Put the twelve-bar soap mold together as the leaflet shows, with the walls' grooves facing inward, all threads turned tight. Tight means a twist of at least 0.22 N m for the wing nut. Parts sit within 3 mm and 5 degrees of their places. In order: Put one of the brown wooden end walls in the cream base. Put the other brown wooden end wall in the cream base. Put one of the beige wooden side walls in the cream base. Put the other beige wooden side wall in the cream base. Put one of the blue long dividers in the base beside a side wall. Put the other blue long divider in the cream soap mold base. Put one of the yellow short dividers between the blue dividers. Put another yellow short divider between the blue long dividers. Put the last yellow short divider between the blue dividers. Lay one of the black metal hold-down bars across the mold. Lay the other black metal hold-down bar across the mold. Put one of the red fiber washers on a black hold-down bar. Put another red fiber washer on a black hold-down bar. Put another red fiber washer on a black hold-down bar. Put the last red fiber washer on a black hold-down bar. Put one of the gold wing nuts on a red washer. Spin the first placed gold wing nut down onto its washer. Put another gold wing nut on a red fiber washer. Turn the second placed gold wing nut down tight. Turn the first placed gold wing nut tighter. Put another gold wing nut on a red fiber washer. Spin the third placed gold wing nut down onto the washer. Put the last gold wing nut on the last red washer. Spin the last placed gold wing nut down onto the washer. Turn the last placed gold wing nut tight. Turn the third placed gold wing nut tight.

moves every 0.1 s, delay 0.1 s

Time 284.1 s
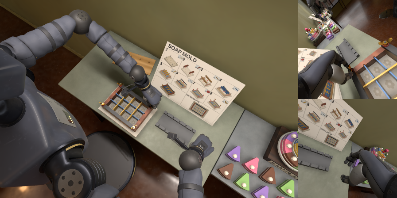C567 R555713287499600500574500567036t515521625i524572626m506572626r490540566l479539559e524635197 L508740343500600501432499574004t518466624i516440625m507456565r491460558l479460553e434657399

L498500500499535500500i501507498r499498500e497540484
L498501500499540500500t497495499i501506498m500500501
L498501499500546500500t497497499i501506499m500501503r500499501l500500501
L498500499501551500500t497498500i501505499m500501504r500500502l500501502
L498501499501553500500t496499500m500501504r500501503l501501503
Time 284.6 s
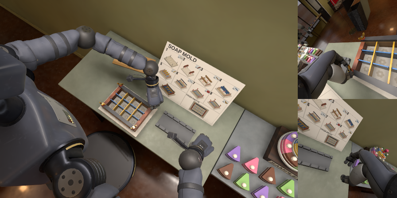C567 R556713288499600500574501567036t515521625i524572626m506572626r490540566l479539559e524635197 L508740343500600500497500600004t520466624i515438626m507456566r490458558l478459553e442668387

L497501500501553501500i501503499m500500503r500501503
L497501501501553501500m500500503r500500503l501501502
L496500502499547499500t492498499r500500502l500501502
L496500503497537496500m500500502r500500502
L497501504497523496500t490498499m500500502
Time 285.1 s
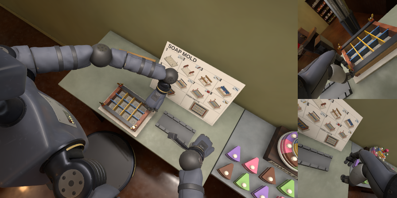C567 R556713287499600500574500567036t515521625i524572626m506572626r490540566l479539559e524635197 L508740342501600497571501570005t525467625i515439626m507456570r490459562l479461556e456666367

L498500504499511498500
Lt491495499i501512498m499500500
Lt495492498i502514497m500500497r500500498l501499498
Lt496492498r500500497
L503499497497505497500t496495499i501508498m500500497l501499498
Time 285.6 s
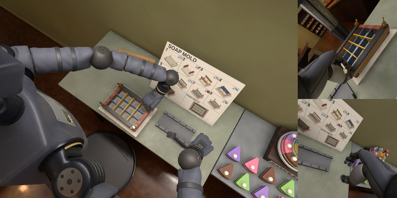C567 R555713288499600500574500567036t515521625i524572626m506572626r490540566l479539559e524635197 L507740344503600493584501555004t519466624i516439626m506456571r490459563l478461557e457666365

L503499498491512494500t496498500i500503499m500500498r500499498l500499498e500496503
L503499498488517493500i499501500l500500499
L503499499488517494500t495499500m500500501r500500501l500500501
L503499498491513495500t494500500
Lm500500503r500501502l500501502
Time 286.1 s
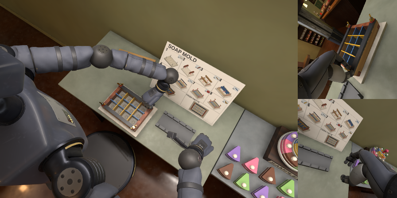C567 R555713288499600500574500567036t515521625i524572626m506572626r490540566l479539559e524635197 L507740344507597475594501534000t522463624i516443626m507456568r490459561l479460555e457665366

L502499496499502499500t493502500i500501499r500500502
Lm500500502l500501502
Lr500500502
L502499495506496502500t493502500i500499500m500500501
L502498494515488505500t493504500i500497500m500500502r500500502l501500501
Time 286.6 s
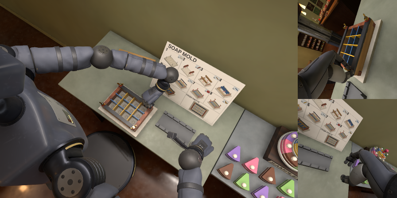C567 R555713288499600500574501567036t515521625i524572626m506572626r490540566l479539559e524635197 L507740344508596473595501531000t523463624i516443625m507456571r490459563l478461557e457665366

L502498494517484506500t493506500i499494500r500500502l501500502
L502499496511484504500t493506501m500500502
L502495497505489501500t492507501i499494501l500500501
L502488498502495500500t492507501i499494501
L503483498501497500500t492506501i499494501
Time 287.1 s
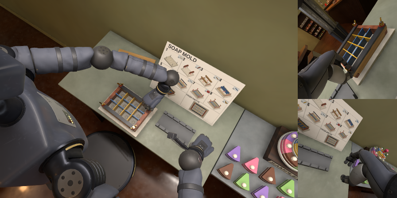C567 R555713288499600500574500567036t515521625i524572626m506572626r490540566l479539559e524635197 L507740344503600492585502552005t519467624i516439625m507456574r490459566l479461559e457665366

L503481498501495499500t492504500
L503483497501488499500t491503500i499499500e494491519
L501489499501479500500t499500500i500502500e489495524
L500493501501471500500t503498500
L499494502501465500500
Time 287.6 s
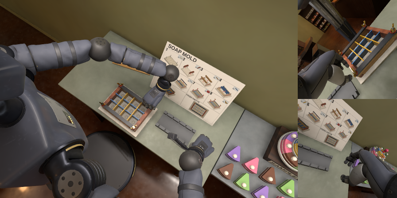C567 R556713287499600500574500567036t515521625i524572626m506572626r490540566l479539559e524635197 L508732343504600494574501567013t511473625i515434626m507456574r490459566l479461559e454662374

L500495501500462501500t503498500
L500496500500461501500e473503531
L500497499500461501500e472501530
L500497499500461501500
L500499499500461501500
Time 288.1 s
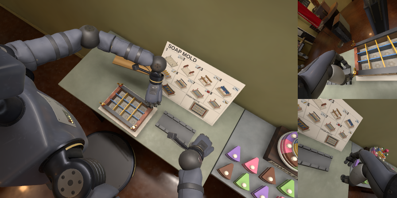C567 R555713288499600500574500567036t515521625i524572626m506572626r490540566l479539559e524635197 L508730343504600499515500599010t515470625i515436626m507456574r490459566l479461559e441663391

L500499500500461500500e476497521
L500500500499461500500
L500500499499462500500
L500501498499462501500e487496510
L500501499499463501500e484515503
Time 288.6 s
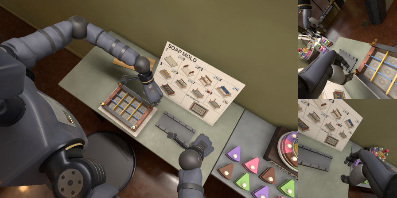C567 R555713288499600500574500567036t515521625i524572626m506572626r490540566l479539559e524635197 L508730343503600502447500585010t515470625i515436626m507456574r490459566l479461559e429662401

L500501499499462501500e483528497
L501502501500460501500
L502502501500460500500
L501504500500460500500
L501504500500460500500
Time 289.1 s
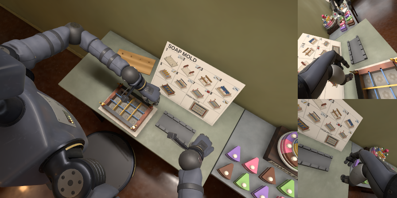C567 R555713288499600500574500567036t515521625i524572626m506572626r490540566l479539559e524635197 L508731343500600501403500523010t515470625i515436626m507456574r490459566l479461559e421676397

L501504500500460500500
L501505500500461500500
L500506500500461500500e515516474
L500507500500463500500e517511475
L500506500500467500500e515511474
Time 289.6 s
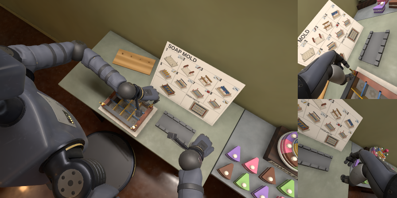C567 R555713288499600500574500567036t515521625i524572626m506572626r490540566l479539559e524635197 L508733343500600499408499460010t515470625i515436626m507456574r490459566l479461559e424686387

L500508500500474501500
L500509500500482501500
L500511500500490500500
L499513500501496500500
L498514500
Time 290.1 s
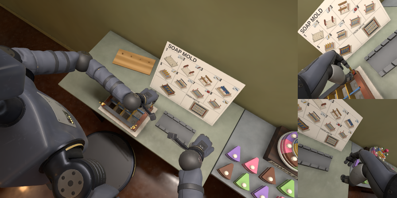C567 R555713287499600500574500567036t515521625i524572626m506572626r490540566l479539559e524635197 L509736343500600499433499426009t515470625i515437625m507456574r490459566l479461559e429691377

L498514499
hold
Li500498501
Li500497501
L498516500499506503500t500498499i500499500
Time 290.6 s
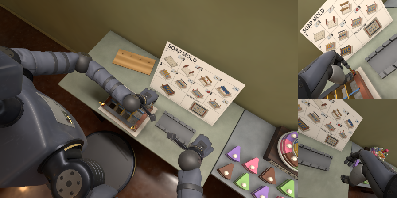C567 R555713287499600500574500567036t515521625i524572626m506572626r490540566l479539559e524635197 L509737343502600501434502425009t515471625i515438625m507456574r490459566l479461559e429691376

L497519500498516504500t500493498i500503499m500500499r500500499l500500499
L497521500498528504500t500489497i501507498m500500497r500500497l501500497e487493523
L498521500499539504500t499487497i502510498e484487530
L498521499499545503500m500500497r500500497e484482532
L498521499499547503500m500500497r500500497l501500497
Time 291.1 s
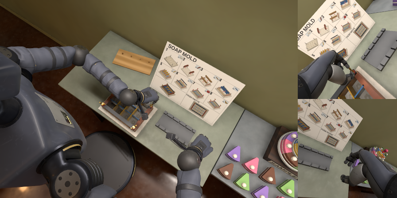C567 R554713287500600500574500567036t515521625i524572626m506572626r490540566l479539559e524635197 L508737343501600500412501453009t522470624i515438624m507456572r490459563l479461557e425687385

L499519504500547502500m500500497
L498511505499547501500m500500497r500500497
L496506507499544500500t493501501i500502500m500500497r500500497l500500498
R498499503 L496505510500537500500t493501501i500503500m500500497
L498504511500522499500i500505499m500500497r500499497l500499498e509475509
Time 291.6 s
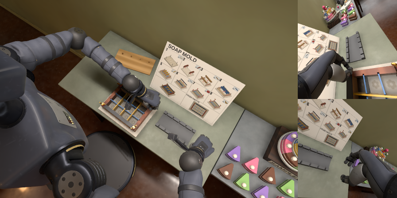C567 R555713287499600500574500567036t515521625i524572626m506572626r490540566l479539559e524635197 L508741340498600499406498534000t524453620i517445623m507456567r491460560l479461554e425673398

L500504511500509499500t492516505i499496502m499500505r500500505l500500505e503488505
L500504511500502500500t488519506l500500505
Lt485522506m500500507
R499499502 L499504511t483525506m500499503l500500502
Lt481527506m500500502r499500502l500500502
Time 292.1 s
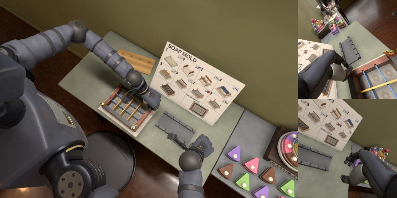C567 R555713287499600500574500567036t515521625i524572626m506572626r490540566l479539559e524635197 L508741340498600499414499551000t526452620i516440626m506456571r491460563l479461557e428667399

Lt482530506m500500502
Lt485527503r500500502
Lt490521501
Lt493510499r500500501
Lt502496500
